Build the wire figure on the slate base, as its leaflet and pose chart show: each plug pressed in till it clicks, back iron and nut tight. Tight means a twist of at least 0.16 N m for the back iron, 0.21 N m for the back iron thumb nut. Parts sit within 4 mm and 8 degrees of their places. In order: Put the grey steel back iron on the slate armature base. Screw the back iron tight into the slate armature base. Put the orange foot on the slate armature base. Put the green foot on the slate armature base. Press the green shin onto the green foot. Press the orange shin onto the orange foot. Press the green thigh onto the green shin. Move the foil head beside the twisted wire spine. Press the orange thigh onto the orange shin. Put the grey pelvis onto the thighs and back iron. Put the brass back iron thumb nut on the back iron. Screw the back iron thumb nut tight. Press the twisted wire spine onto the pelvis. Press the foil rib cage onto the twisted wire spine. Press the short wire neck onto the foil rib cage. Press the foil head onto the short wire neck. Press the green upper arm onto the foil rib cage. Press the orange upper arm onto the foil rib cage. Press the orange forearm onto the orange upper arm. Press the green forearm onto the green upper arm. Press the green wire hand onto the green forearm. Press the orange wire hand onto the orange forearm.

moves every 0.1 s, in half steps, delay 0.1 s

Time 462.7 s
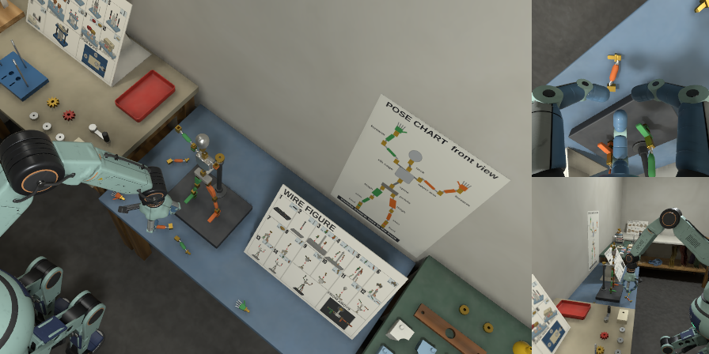C563 R449862392498600504518496598029t500478632i520511633m481511632e402731365

R496512498494478497500
R498504500498492500500
R500500500
hold
R500504500
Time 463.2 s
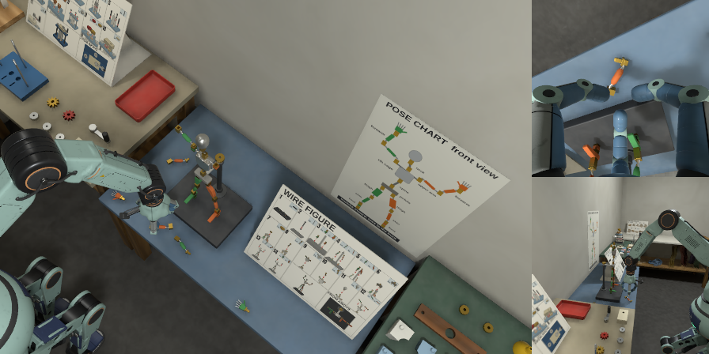C563 R449864391500600500503500600029t500478632i520511633m481511632e402732367

R500520500500502500500
R500538500
R500548502500502500500
R500550502
R500544502
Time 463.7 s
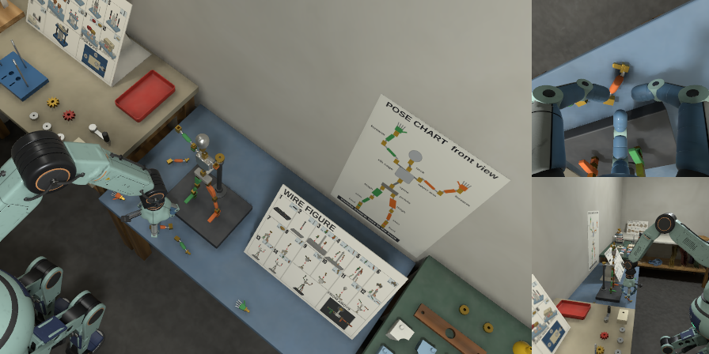C563 R448874392499600500504500600029t500478632i520511633m481511632e406739370

R500540500
R500532500
R500522500
R500512500
hold
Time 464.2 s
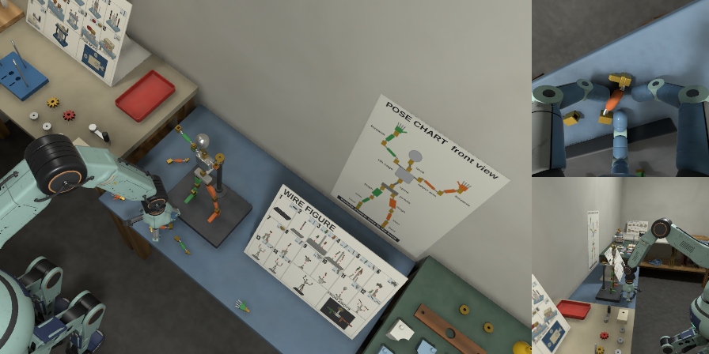C563 R449882392500600500504500600029t500478632i520511633m481511632e409744372

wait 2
Rt500506500i495497499m504498500
hold
Ri495497500m504498500
Rt500504500i496498500m504497500
Ri496498500m504497500
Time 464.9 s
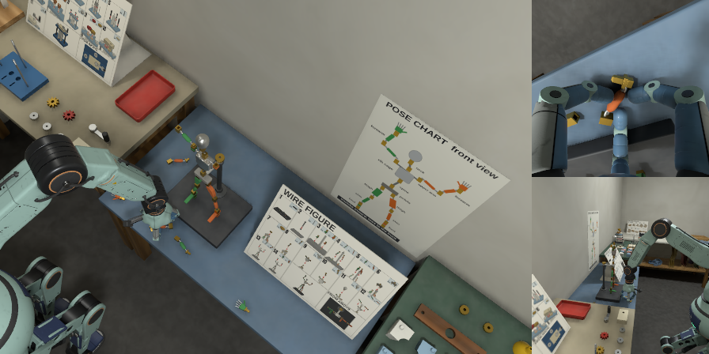C563 R449882392500600500504500600020t500483632i516509632m484509632e409745372

Rt500503500i496498500m504497500
Rt500498500i496498500m499500500
Rt500502498i496498497m504498497
Rt500506495i492495493m508495493
Rt500509494i492494492m511494492
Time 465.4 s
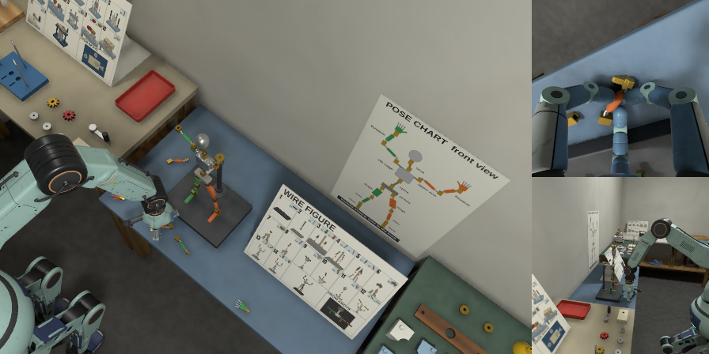C563 R449882392500600500504500600015t500484633i511507633m486508633e409744372

Rt500506497i495495495m506496496
Rt500506497m504495497
Rt500506498i495494496
hold
hold
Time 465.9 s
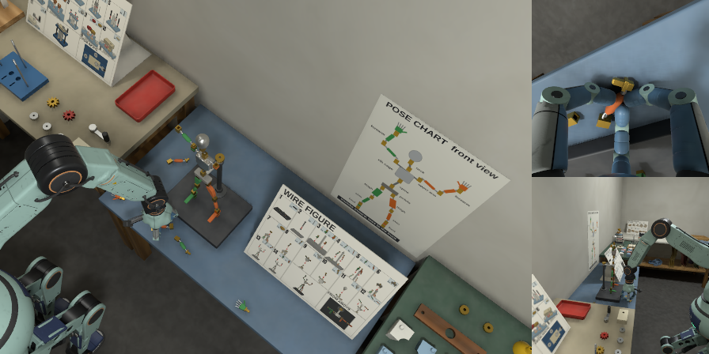C563 R449882392500600500504500600010t500485631i510507632m491508631e409745372

Ri495494495m502494497
hold
hold
hold
R500498500
R500492500t500506497i495493495m501493497
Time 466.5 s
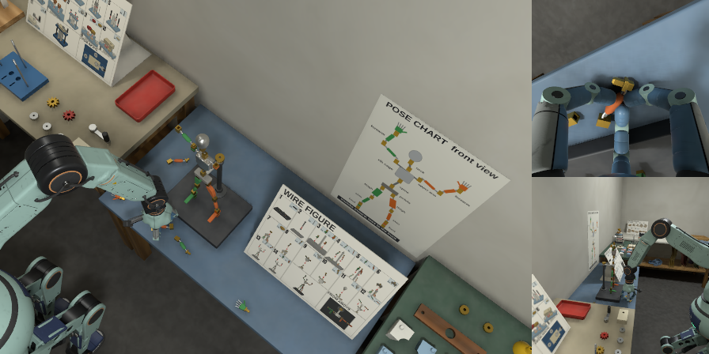C563 R449882392500600500504500600010t500485632i510507632m491508631e409744372

R500482500
R500474500
R500468500
R500474500
R500486500t500507496i496493495
